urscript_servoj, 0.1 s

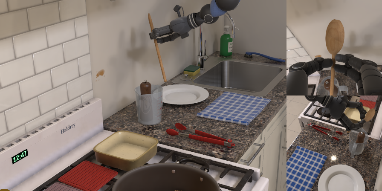R joints -8 145 -9 109 -75 -17 -51, 592 -872 347, 12 -90 -42, -96 1 -28, 3, tips 0 -15 158, 15 11 159, -15 11 159. Torso joints 563. Camera 2146 58 789, -79 -50 -36, -53 85 -3
servoj([-0.1426, 2.5244, -0.1573, 1.9031, -1.3134, -0.2973, -0.8885])
rq_move(250)
set_thumb([0.000, -0.015, 0.158])
set_index([0.015, 0.011, 0.159])
set_middle([-0.015, 0.011, 0.159])
set_torso([0.563])

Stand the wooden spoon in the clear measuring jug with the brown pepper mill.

servoj([-0.1409, 2.5197, -0.1857, 1.9213, -1.2929, -0.3824, -0.8818])
rq_move(255)
set_thumb([0.000, -0.004, 0.152])
set_index([0.015, 0.001, 0.154])
set_middle([-0.015, 0.001, 0.154])
